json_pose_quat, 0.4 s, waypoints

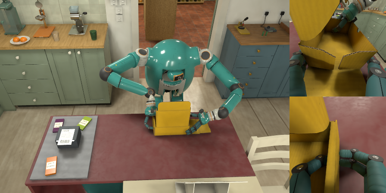R 542 -170 17, 70 8 -71, 7 -100 -4, 7, tips 0 -14 130, 12 11 129, -12 9 129. L 513 38 36, -3 -93 -38, -100 2 2, 126, tips 0 78 145, 12 -79 144, -12 -79 144. Base. Camera 1515 -277 1113, -76 4 -64, 5 100 0
{"right": {"position": [0.542, -0.170, 0.017], "rotation": [0.034, -0.923, -0.024, -0.382], "gripper": 0.007, "thumb": [0.000, -0.014, 0.130], "index": [0.012, 0.011, 0.129], "middle": [-0.012, 0.009, 0.129]}, "left": {"position": [0.513, 0.038, 0.036], "rotation": [0.404, 0.583, -0.591, 0.385], "gripper": 0.126, "thumb": [0.000, 0.078, 0.145], "index": [0.012, -0.079, 0.144], "middle": [-0.012, -0.079, 0.144]}, "base": [0.000, 0.000, 0.000]}

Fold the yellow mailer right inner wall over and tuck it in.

{"right": {"position": [0.543, -0.167, 0.018], "rotation": [0.020, -0.918, -0.016, -0.395], "gripper": 0.017, "thumb": [0.000, -0.019, 0.130], "index": [0.012, 0.016, 0.130], "middle": [-0.012, 0.015, 0.129]}, "left": {"position": [0.511, 0.036, 0.035], "rotation": [0.407, 0.582, -0.591, 0.383], "gripper": 0.124, "thumb": [0.000, 0.073, 0.147], "index": [0.012, -0.072, 0.148], "middle": [-0.012, -0.072, 0.147]}}
